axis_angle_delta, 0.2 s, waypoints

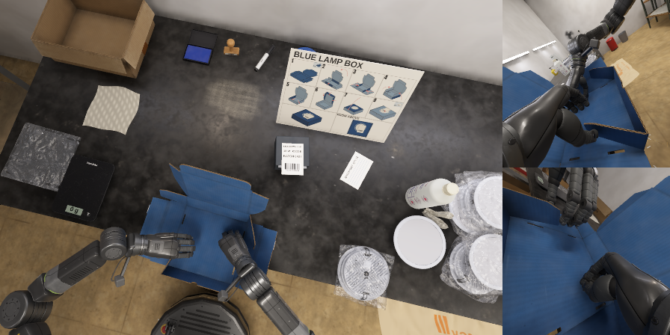R 570 -51 16, 16 18 -97, 65 72 24, 0, tips 13 48 121, 19 53 126, 4 49 124, -13 51 122, -28 53 110. L 513 84 79, 5 -32 -95, -15 94 -32, 50, tips 15 -14 125, 21 -80 125, 4 -79 126, -13 -79 121, -28 -82 109. Base. Camera 601 -127 1113, 22 5 -97, 22 -98 0

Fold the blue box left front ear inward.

right position: 0.0 -0.2 -0.9; rotation: -0.66 0.72 -0.21 0.9; gripper: 0.0; thumb: 0.5 2.0 -1.0; index: 0.1 -1.8 -0.8; middle: 0.0 -0.6 -0.3; ring: 0.0 0.0 0.0; little: 0.0 0.1 0.0
left position: -2.0 -3.0 -0.5; rotation: -0.25 0.01 -0.97 8.3; gripper: 4.9; thumb: 0.0 -0.1 -0.1; index: 0.0 -0.1 -0.1; middle: 0.0 0.0 0.0; little: 0.0 0.1 0.0
base: 0.0 0.0 0.0
